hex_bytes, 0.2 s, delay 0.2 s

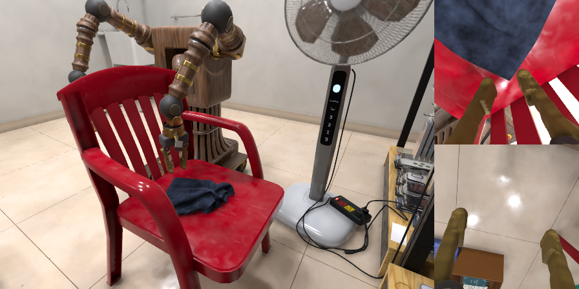R -577 374 1001, 0 100 0, 83 0 -56, 100. L -139 407 697, 0 100 0, -83 0 -57, 30. Camera 826, 0 42 91, 100 0 0

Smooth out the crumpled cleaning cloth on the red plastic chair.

8008008008008008000008098028808117FB7FCCE9
